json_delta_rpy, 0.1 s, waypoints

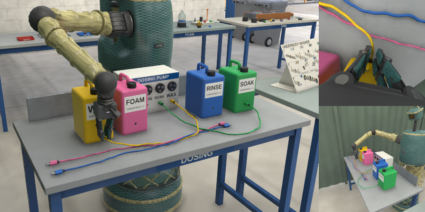R 713 -569 62, -15 0 -99, -4 -100 1, 16. Base. Camera 2029 -1115 719, -80 49 -35, 52 85 1

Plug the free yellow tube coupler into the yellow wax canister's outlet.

{"arm": {"position": {"x": -11.7, "y": 0.1, "z": -2.0}, "rotation": {"roll": -0.6, "pitch": 0.3, "yaw": 0.1}, "grip": 0.00}, "base": {"forward": -0.4, "left": 0.0, "turn_left": 0.0}}
